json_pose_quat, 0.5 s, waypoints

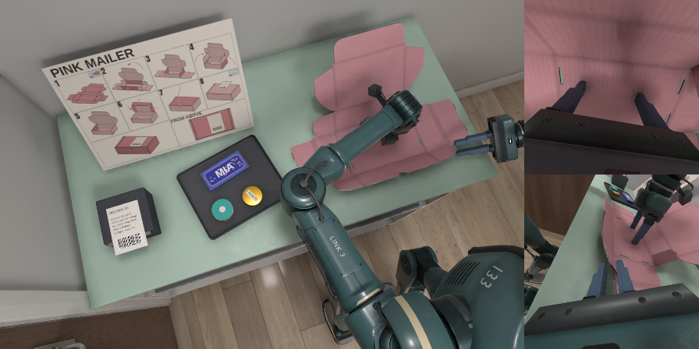R 410 -171 40, 14 90 -40, 81 13 57, 18. L 500 29 16, 9 -1 -100, -6 -100 0, 88. Base. Camera 188 422 958, 29 -7 -95, -25 -97 0
{"right": {"position": [0.410, -0.171, 0.040], "rotation": [0.198, -0.417, -0.727, -0.509], "gripper": 0.018}, "left": {"position": [0.500, 0.029, 0.016], "rotation": [0.001, 0.998, -0.032, 0.046], "gripper": 0.088}, "base": [0.000, 0.000, 0.000]}

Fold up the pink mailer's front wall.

{"right": {"position": [0.402, -0.184, 0.039], "rotation": [0.188, -0.430, -0.727, -0.501]}, "left": {"position": [0.500, 0.029, 0.005], "rotation": [0.002, 0.999, -0.025, 0.045]}}
